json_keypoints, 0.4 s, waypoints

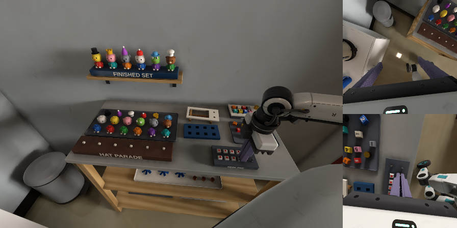R 272 -412 39, 1 -1 -100, -83 56 -1, 3. L 507 304 312, 0 0 -100, 0 -100 0, 128. Base. Head -29 42. Camera 141 -38 518, 65 -36 -67, -48 -88 0
{"right": {"points": [271.8, -410.5, 159.0, 282.0, -418.2, 39.1, 262.7, -405.4, 38.9]}, "left": {"points": [506.3, 304.0, 431.8, 506.7, 229.7, 312.0, 506.5, 377.7, 311.7]}, "base": [0.0, 0.0, 0.000], "head": [-0.500, 0.736]}

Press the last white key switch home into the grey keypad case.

{"right": {"points": [272.4, -411.1, 143.0, 280.7, -417.4, 23.1, 264.1, -406.2, 23.0]}, "left": {"points": [508.2, 302.2, 431.3, 508.3, 228.2, 311.3, 508.1, 376.2, 311.3]}, "base": [0.2, 0.1, 0.001]}
